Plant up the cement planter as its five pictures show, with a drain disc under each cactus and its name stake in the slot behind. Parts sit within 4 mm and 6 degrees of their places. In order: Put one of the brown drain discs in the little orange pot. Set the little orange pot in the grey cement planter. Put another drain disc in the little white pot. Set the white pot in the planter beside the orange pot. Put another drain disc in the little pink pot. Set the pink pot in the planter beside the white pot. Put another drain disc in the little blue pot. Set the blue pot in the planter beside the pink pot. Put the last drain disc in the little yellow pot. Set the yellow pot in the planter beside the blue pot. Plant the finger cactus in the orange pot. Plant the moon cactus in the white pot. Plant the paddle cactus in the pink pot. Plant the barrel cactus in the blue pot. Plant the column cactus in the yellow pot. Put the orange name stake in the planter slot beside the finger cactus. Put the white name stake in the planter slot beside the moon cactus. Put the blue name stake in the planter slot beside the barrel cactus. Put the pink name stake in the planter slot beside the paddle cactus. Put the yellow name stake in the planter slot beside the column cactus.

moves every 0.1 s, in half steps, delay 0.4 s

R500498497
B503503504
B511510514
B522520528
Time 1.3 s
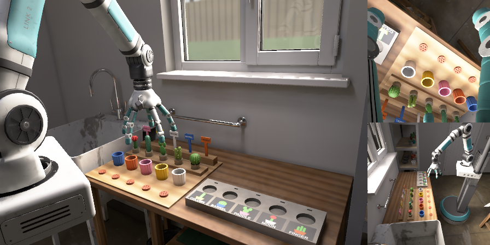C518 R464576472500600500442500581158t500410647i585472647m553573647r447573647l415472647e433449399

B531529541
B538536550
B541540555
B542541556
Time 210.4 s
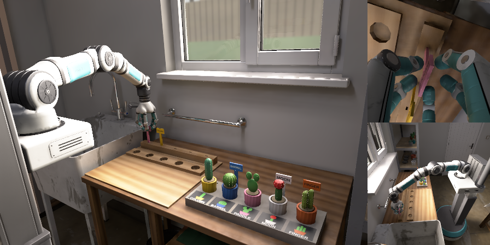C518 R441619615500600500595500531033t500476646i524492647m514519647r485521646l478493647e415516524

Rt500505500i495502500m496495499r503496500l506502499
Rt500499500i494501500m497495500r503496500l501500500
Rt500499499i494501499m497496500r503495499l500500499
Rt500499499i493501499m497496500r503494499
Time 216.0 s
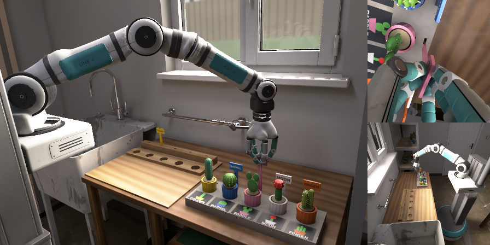C518 R560609472500600500595500531005t500485646i509498651m501504649r492509649l486494646e472499455

hold
hold
R494498503
hold
hold
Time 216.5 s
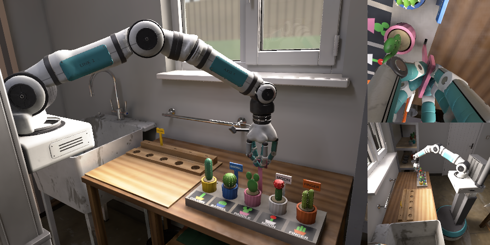C518 R561611472500600500595500531005t500485646i509498651m501504649r492509649l486494646e472500455

hold
R492500503
R488504508
R490502507
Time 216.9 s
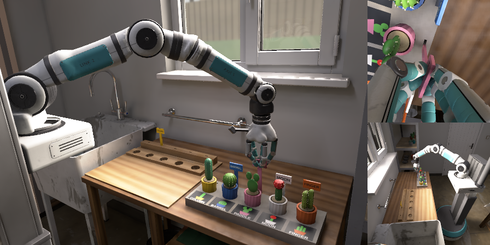C518 R560611473500600500595500531005t500485646i509498651m501504649r492509649l486494646e472500456

hold
hold
hold
hold
R496496499
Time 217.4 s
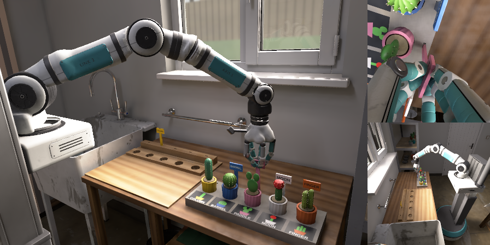C518 R559612474500600500595500531005t500485646i509498651m501504649r492509649l486494646e472499456

hold
hold
Rt500508495l510507494
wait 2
R499502499
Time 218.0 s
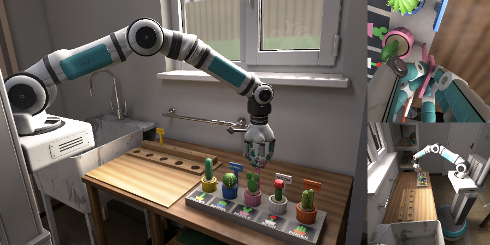C518 R559612474500600500595500531005t500485646i509498651m501504649r492509649l486494646e471499456

R499506499
R499508499
R497508500
R497504500
hold
